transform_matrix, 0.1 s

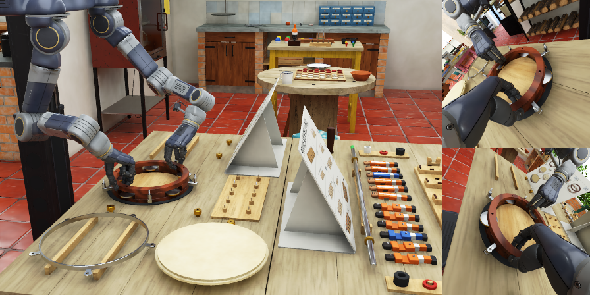R 292 -276 46, 0 0 -100, 54 84 0, 17, tips 15 32 125, 24 64 125, 6 65 126, -10 42 56, -22 42 51. L 417 -78 46, 0 0 -100, 54 84 0, 17, tips 15 -31 124, 23 -63 126, 7 -63 125, -10 -43 56, -22 -42 51. Base. Camera 866 -1592 654, -18 93 -33, 98 19 -1
right matrix: -0.842 0.539 0.001 0.292 0.539 0.842 -0.002 -0.276 -0.002 -0.002 -1.000 0.046; gripper: 0.017; thumb: 0.015 0.032 0.125; index: 0.024 0.064 0.125; middle: 0.006 0.065 0.126; ring: -0.010 0.042 0.056; little: -0.022 0.042 0.051
left matrix: -0.842 0.540 -0.005 0.417 0.540 0.842 0.000 -0.078 0.004 -0.003 -1.000 0.046; gripper: 0.017; thumb: 0.015 -0.031 0.124; index: 0.023 -0.063 0.126; middle: 0.007 -0.063 0.125; ring: -0.010 -0.043 0.056; little: -0.022 -0.042 0.051
base: 0.000 0.000 0.000

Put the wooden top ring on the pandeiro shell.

right matrix: -0.842 0.539 0.000 0.292 0.539 0.842 -0.002 -0.276 -0.001 -0.002 -1.000 0.046; gripper: 0.023; thumb: 0.015 0.028 0.125; index: 0.024 0.068 0.125; middle: 0.006 0.068 0.126; little: -0.021 0.041 0.051
left matrix: -0.841 0.540 -0.005 0.418 0.540 0.842 0.000 -0.078 0.004 -0.002 -1.000 0.046; gripper: 0.024; thumb: 0.015 -0.027 0.124; index: 0.023 -0.068 0.126; middle: 0.007 -0.067 0.125; ring: -0.010 -0.042 0.056; little: -0.021 -0.041 0.051
